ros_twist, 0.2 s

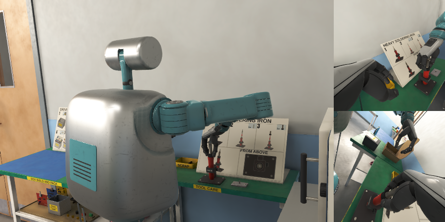R 476 -33 134, 0 0 -100, 3 100 0, 20, tips 15 28 124, 21 64 126, 4 62 125. L 416 170 203, 7 -50 -86, -100 0 -8, 27, tips 15 -26 125, 21 -68 125, 4 -68 125. Base. Camera -626 -941 586, 67 72 -17, 72 -69 -7

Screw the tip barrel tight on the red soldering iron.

right_twist: {linear: {x: 0.001, y: 0.003, z: -0.002}, angular: {x: 0.01, y: 0.00, z: -0.27}}
right_gripper: {position: 0.006}
right_thumb: {thumb_x: -0.004, thumb_y: -0.055, thumb_z: 0.015}
right_index: {index_x: 0.000, index_y: 0.047, index_z: 0.014}
right_middle: {middle_x: -0.006, middle_y: 0.013, middle_z: 0.004}
left_twist: {linear: {x: 0.000, y: 0.000, z: 0.000}, angular: {x: 0.00, y: 0.00, z: 0.00}}
left_gripper: {position: 0.027}
left_thumb: {thumb_x: 0.000, thumb_y: 0.000, thumb_z: 0.000}
left_index: {index_x: 0.000, index_y: 0.000, index_z: 0.000}
left_middle: {middle_x: 0.000, middle_y: 0.000, middle_z: 0.000}
cmd_vel: {linear: {x: 0.000, y: 0.000}, angular: {z: 0.00}}
